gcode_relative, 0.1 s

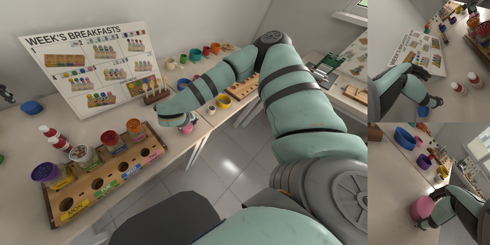R 424 -206 822, 0 0 -100, 27 -96 0, 52, tips 13 7 105, 18 72 106, 4 71 105. L 562 298 994, 1 0 -100, -65 76 -1, 54, tips 13 -6 105, 18 -72 106, 4 -73 106. Base. Head -25 44. Camera 181 -34 1274, 48 -31 -82, -42 -90 10

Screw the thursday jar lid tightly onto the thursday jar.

T1 G91 G1 X1.0 Y1.8 Z10.9 A0.0 B0.1 C2.0 S37.3
T1 M100 (index) 0.5 -2.8 -1.0
T1 M100 (middle) -0.1 -2.9 -0.7
T2 G91 G1 X0.0 Y0.0 Z0.0 A0.0 B0.0 C0.0 S54.5
